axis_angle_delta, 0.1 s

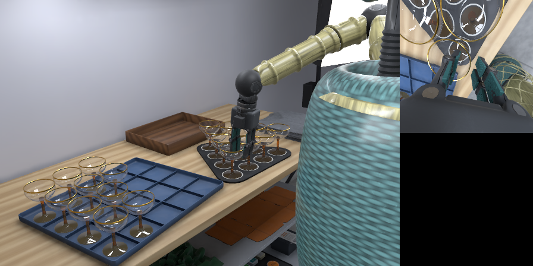R 579 -235 112, 12 1 -99, -98 -15 -12, 36. Camera -215 770 631, 66 -67 -34, -72 -69 -3

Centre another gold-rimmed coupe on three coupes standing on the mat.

position: 0.1 0.2 2.3
